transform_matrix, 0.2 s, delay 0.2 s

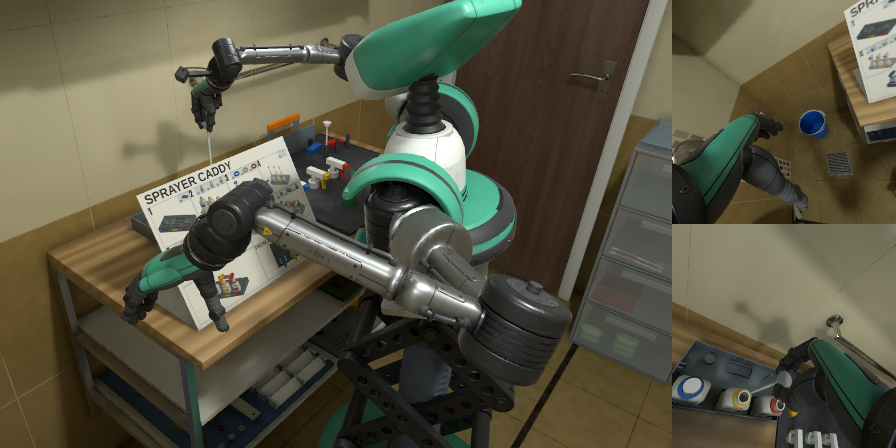R 600 -221 278, 1 -5 -100, 81 -59 3, 13, tips 15 34 123, 23 61 124, 5 63 124, -10 43 56, -22 42 51. L 302 438 282, -1 0 -100, -100 0 1, 96, tips 15 12 123, 21 -106 124, 4 -106 125, -12 -107 122, -28 -104 102. Base. Camera -43 959 797, 21 -83 -52, -96 -27 4
right matrix: 0.588 0.809 0.006 0.600 0.808 -0.587 -0.048 -0.221 -0.035 0.033 -0.999 0.278; gripper: 0.013; thumb: 0.015 0.034 0.123; index: 0.023 0.061 0.124; middle: 0.005 0.063 0.124; ring: -0.010 0.043 0.056; little: -0.022 0.042 0.051
left matrix: -0.003 -1.000 -0.007 0.302 -1.000 0.003 0.002 0.438 -0.001 0.007 -1.000 0.282; gripper: 0.096; thumb: 0.015 0.012 0.123; index: 0.021 -0.106 0.124; middle: 0.004 -0.106 0.125; ring: -0.012 -0.107 0.122; little: -0.028 -0.104 0.102
base: 0.000 0.000 0.000

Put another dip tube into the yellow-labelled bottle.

right matrix: 0.592 0.806 0.011 0.598 0.805 -0.591 -0.044 -0.206 -0.029 0.035 -0.999 0.272; gripper: 0.000; thumb: 0.016 0.043 0.121; index: 0.022 0.056 0.123; middle: 0.005 0.057 0.122; ring: -0.011 0.043 0.056; little: -0.021 0.041 0.052
left matrix: -0.003 -1.000 -0.007 0.302 -1.000 0.003 0.001 0.438 -0.001 0.007 -1.000 0.282
